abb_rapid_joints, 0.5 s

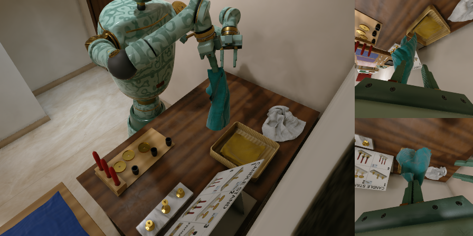R joints 113 21 -74 92 130 -119 84, 519 -44 431, 32 15 -93, -48 88 -3, 2. L joints 61 36 -29 126 105 -110 38, 485 112 358, 46 -57 -68, 85 51 14, 41. Torso joints 313. Base. Camera 897 -651 897, -48 50 -72, 74 67 -2
T_ROB_R: MoveAbsJ [113.2,21.1,-74.0,92.3,130.0,-119.3,83.6], vmax, fine, tool0;
T_ROB_R: g_MoveTo 1.9;
T_ROB_L: MoveAbsJ [61.5,35.7,-28.9,125.6,104.9,-110.4,37.9], vmax, fine, tool0;
T_ROB_L: g_MoveTo 41.4;
Set_torso [313.0];
Set_base [0.0,0.0,0.0];

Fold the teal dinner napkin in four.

T_ROB_R: MoveAbsJ [115.4,22.7,-77.1,93.8,129.2,-113.0,101.2], vmax, fine, tool0;
T_ROB_R: g_MoveTo 2.9;
T_ROB_L: MoveAbsJ [43.1,32.0,-23.3,134.5,86.5,-101.2,40.3], vmax, fine, tool0;
T_ROB_L: g_MoveTo 44.4;
